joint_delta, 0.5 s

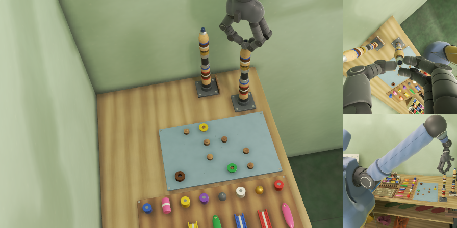R joints 1 129 -13 105 -69 36 -36, 519 -726 293, -3 3 -100, -79 61 4, 8, tips 0 -19 159, 15 17 160, -15 7 159. Torso joints 569. Base. Camera 696 201 1220, 5 -60 -80, -99 6 -11

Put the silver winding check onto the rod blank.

R499497499501502497501492t500504498i500493497m500501500 B500500500
